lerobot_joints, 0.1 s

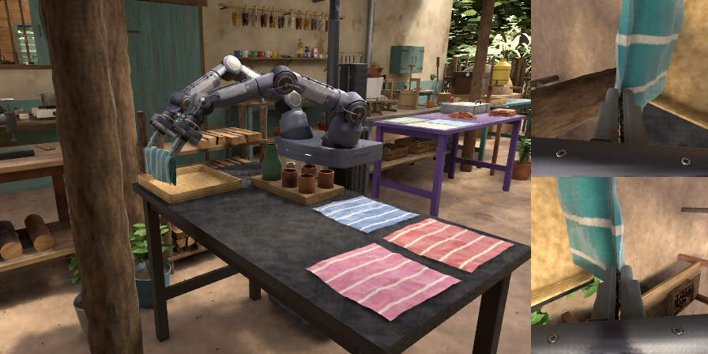R joints 8 56 9 61 -45 27 -68, 763 -259 173, 64 -1 -77, 77 -1 64, 2. L joints -25 77 -2 38 -45 42 -45, 766 -55 174, 64 0 -77, -77 1 -64, 2. Torso joints 540. Base. Camera 1363 1260 480, -59 -76 -27, -79 62 -1
{"right_j1.pos": 7.9, "right_j2.pos": 56.0, "right_j3.pos": 8.6, "right_j4.pos": 60.7, "right_j5.pos": -45.4, "right_j6.pos": 27.0, "right_j7.pos": -68.0, "right_grip.pos": 2, "left_j1.pos": -24.6, "left_j2.pos": 76.7, "left_j3.pos": -2.1, "left_j4.pos": 38.1, "left_j5.pos": -45.2, "left_j6.pos": 41.5, "left_j7.pos": -44.7, "left_grip.pos": 2, "t1.pos": 539.6, "forward.pos": 0.0, "left.pos": 0.0, "turn_left.pos": 0.0}

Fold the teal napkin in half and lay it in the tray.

{"right_j1.pos": 7.7, "right_j2.pos": 56.0, "right_j3.pos": 8.3, "right_j4.pos": 60.7, "right_j5.pos": -45.6, "right_j6.pos": 27.0, "right_j7.pos": -67.7, "right_grip.pos": 0, "left_j1.pos": -24.5, "left_j2.pos": 76.6, "left_j3.pos": -2.1, "left_j4.pos": 38.3, "left_j5.pos": -45.3, "left_j6.pos": 41.4, "left_j7.pos": -44.7, "left_grip.pos": 0, "t1.pos": 539.5, "forward.pos": -0.9, "left.pos": -3.9, "turn_left.pos": 0.0}
